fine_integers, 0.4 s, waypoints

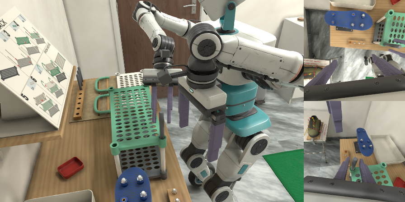R 459 220 285, 33 62 -71, 88 -47 0, 36. L 439 400 345, 0 0 -100, 0 -100 0, 128. Base. Camera 709 802 786, -29 -78 -56, -92 39 -5
45894,22024,28520,-22193,-13302,-9207,3570,43921,40025,34467,31400,21,8,12800,0,0,0

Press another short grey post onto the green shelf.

44475,13681,32003,-22743,-12622,-9426,3570,43879,39957,34467,31409,21,15,12800,-1,1,3
